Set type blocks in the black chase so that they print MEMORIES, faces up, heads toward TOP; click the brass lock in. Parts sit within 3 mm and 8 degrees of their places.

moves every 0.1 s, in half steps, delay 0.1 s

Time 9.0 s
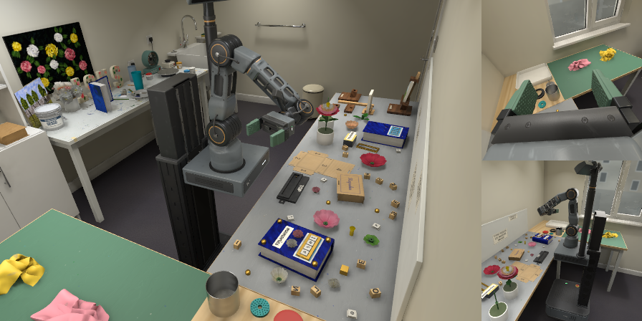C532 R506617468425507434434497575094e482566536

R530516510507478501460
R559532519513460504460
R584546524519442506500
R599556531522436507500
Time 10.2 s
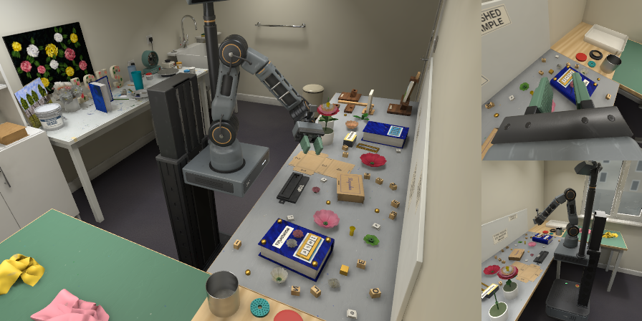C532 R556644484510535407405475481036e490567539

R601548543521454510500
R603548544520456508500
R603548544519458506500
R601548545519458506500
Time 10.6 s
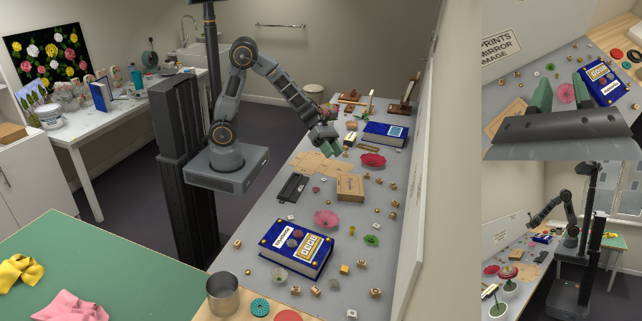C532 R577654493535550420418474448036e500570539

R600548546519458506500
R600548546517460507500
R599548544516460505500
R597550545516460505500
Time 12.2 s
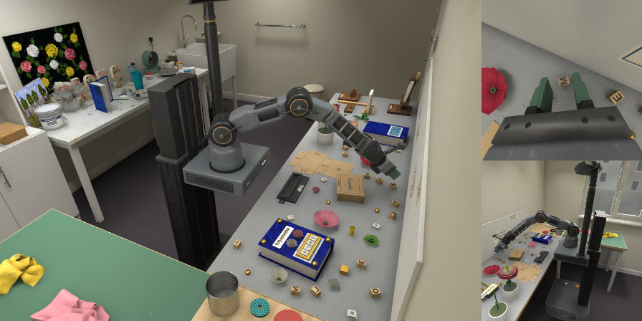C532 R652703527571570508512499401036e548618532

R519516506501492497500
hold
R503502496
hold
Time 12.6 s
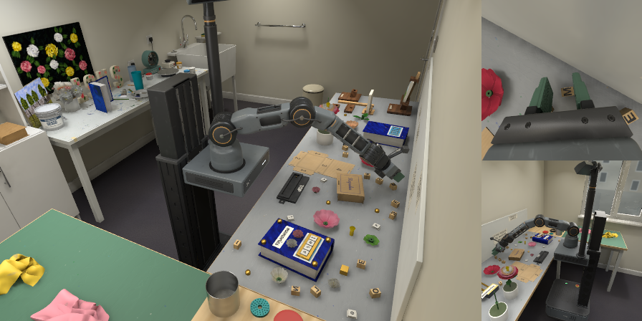C532 R657707529571569513518500402036e551626532

R500500500
hold
hold
hold
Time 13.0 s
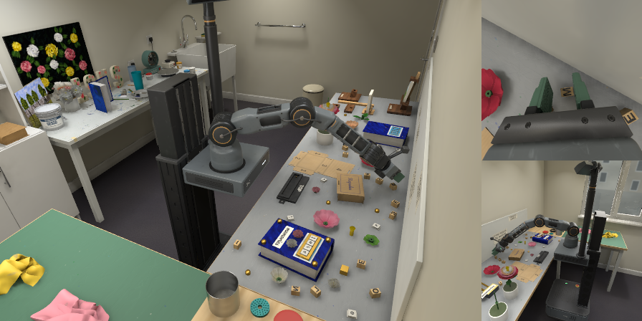C532 R657707529572569513518500402036e551626532

R500514496
R499528494501498497500
R497536495
R498532496
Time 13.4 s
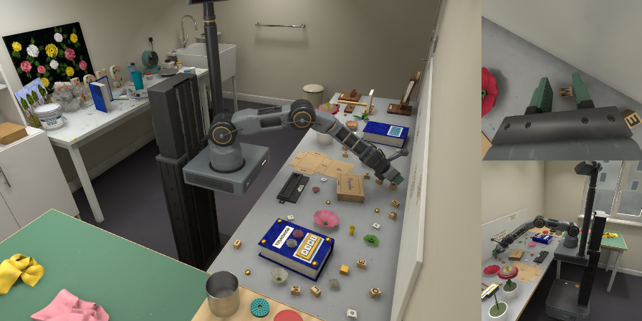C532 R657711528572568514519500402036e551628531

R501524497
R502516499
hold
hold
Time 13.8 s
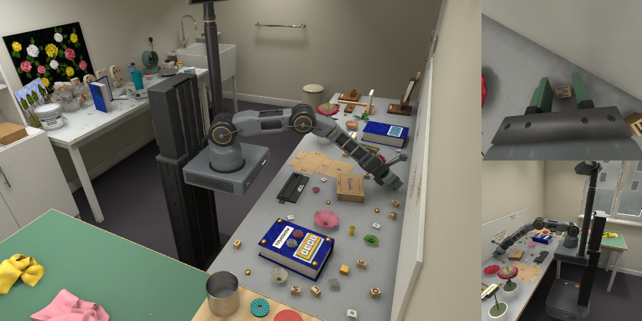C532 R657716528572568514519500402036e552633531

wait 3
R499500498500500500484
hold
R500500500
hold
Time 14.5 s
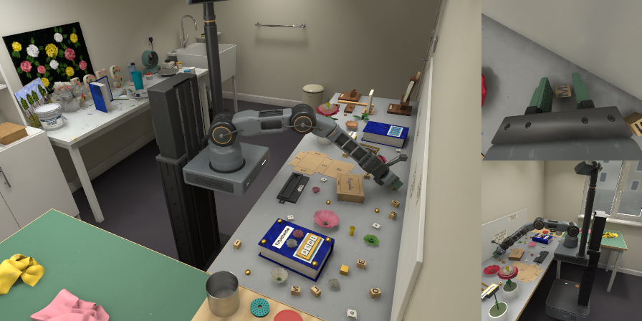C532 R657715528572568514519500402036e552633531

hold
hold
R500494500
R500480500500500500494
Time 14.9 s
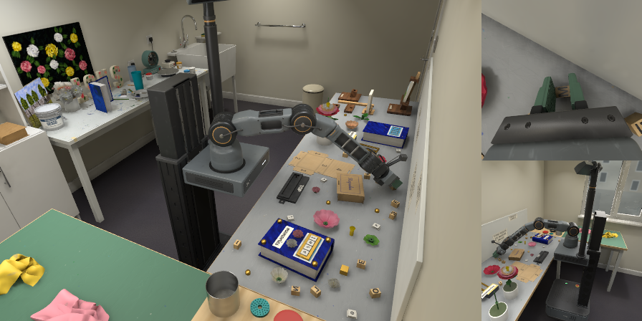C532 R657715528572568514519500402025e552633531

R493456499502506499500
R483428497506514499500
R457428495513524507500
R418462493516536519500
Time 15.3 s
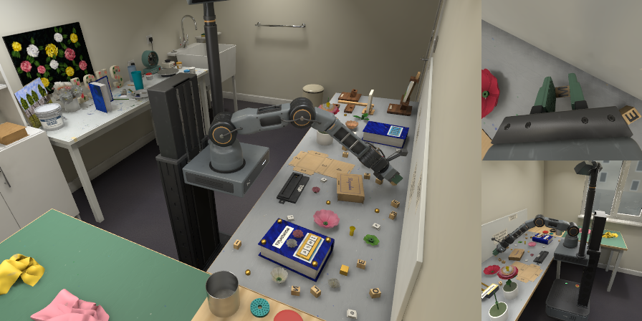C532 R655706528573567512514502401025e550624531

R396492490521548523500
R392504490521556523500
R406506492517550520500
R444506495510530511500
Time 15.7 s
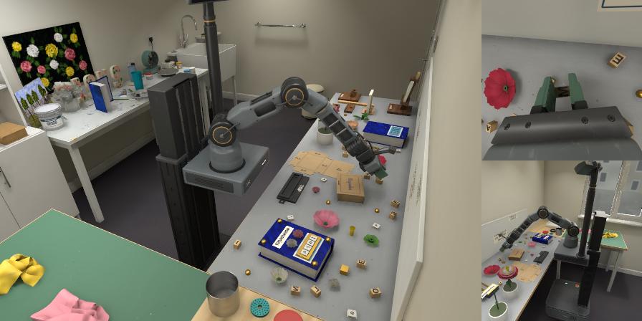C532 R636701526565576499480516403025e542605534

R479506497505510504500
hold
hold
hold
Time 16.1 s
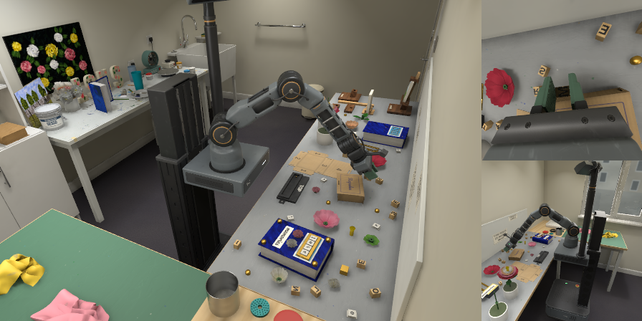C532 R629702526561579495467519408025e540601535

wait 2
R488496499495502503500
R473490496489506505500
R444480495478510509500
R417472491469514514500
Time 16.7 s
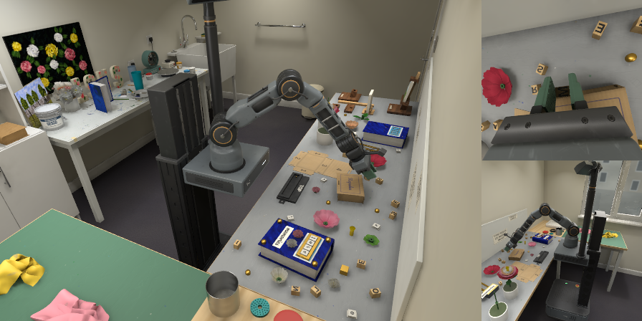C532 R626701525559580490465515408025e539599536

R400472488467522515500
R393478487473532514500
R392484486482548509500
R390490487492562502500
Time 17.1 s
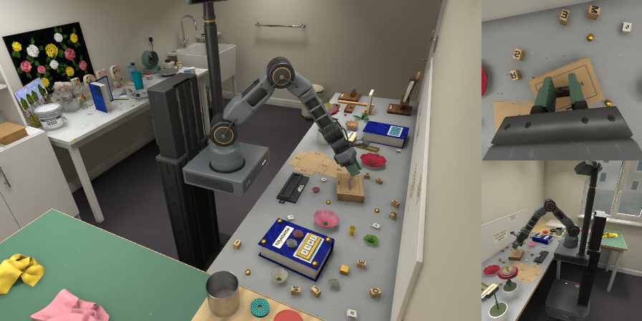C532 R607695524548581465451492413025e530588541

R393498487497570495500
R398502489501574488500
R403504491501576484500
R406504492499576480500
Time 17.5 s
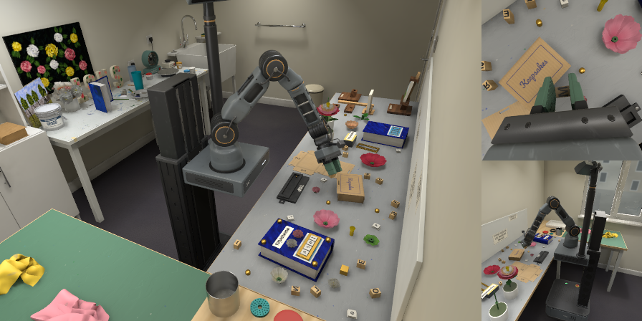C532 R584693521528578444416492447025e524583546

R406504492498574479500
R404504493497574477500
R400506493494572476500
R396510495494570479500
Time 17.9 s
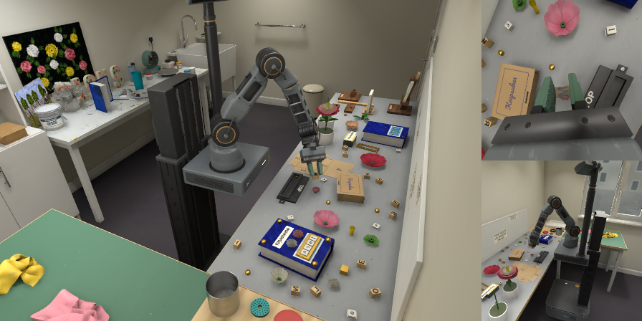C532 R564694520506574433400506498025e522582548

R396520495495560485500
R401530495494548492500
R419536494495532503500
R442534496496516509500
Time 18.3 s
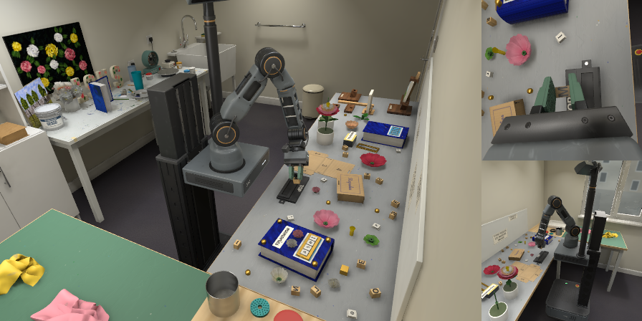C532 R542698519484570431410519540025e522582550

R463526498497508511500
R479516499497502508500
hold
hold
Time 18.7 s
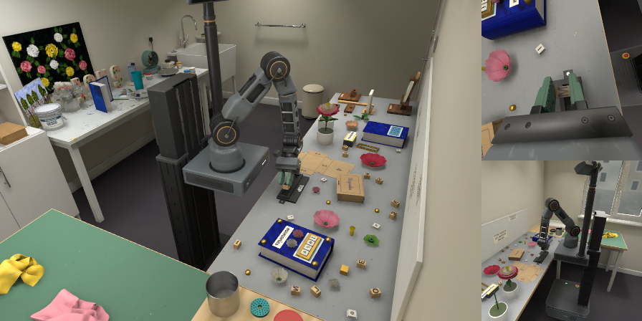C532 R533703519474567430413515546025e527587551

R500500500
hold
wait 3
R499510498
R496522497501502502500
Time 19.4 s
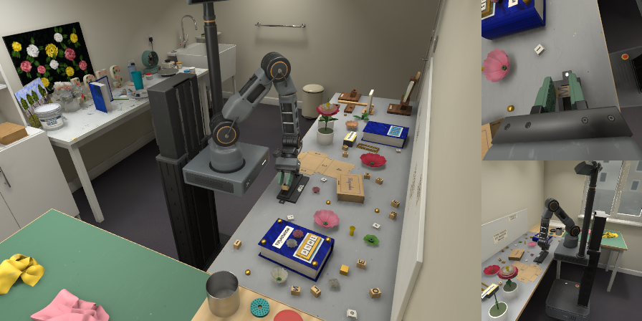C532 R533703519474567430412514546025e528587551

R499524498
R500520500
R500514500
R500510500
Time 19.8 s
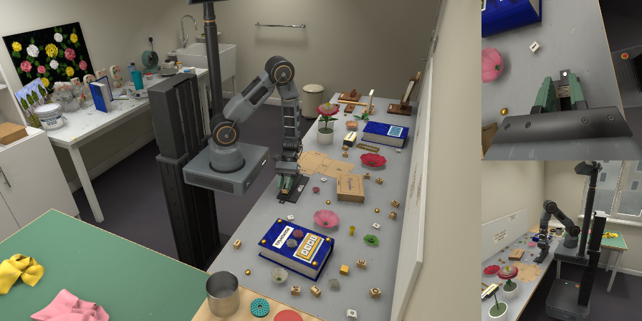C532 R532708519473567431413514547025e531591551

R498506501
R496504502503500501500
R500504500508498512500
R503506496511500521500
